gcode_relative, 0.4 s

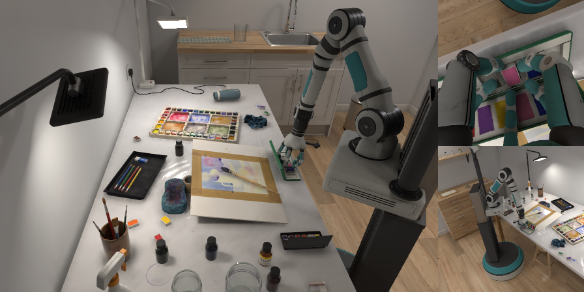R 363 -139 29, 5 18 -98, 63 76 17, 46, tips 0 -30 145, 27 -10 144, 18 25 146, -19 25 146, -29 -9 146. Base. Camera 96 1076 891, 39 -74 -55, -87 -48 3

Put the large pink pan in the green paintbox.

G91 G1 X0.2 Y0.2 Z3.3 A0.0 B0.0 C0.0 S47.0
M100 (thumb) 0.0 4.3 -1.2
M100 (index) -2.8 0.8 -0.4
M100 (middle) -1.1 -2.3 -1.0
M100 (ring) 1.8 -2.5 -1.2
M100 (little) 1.2 0.0 -1.1
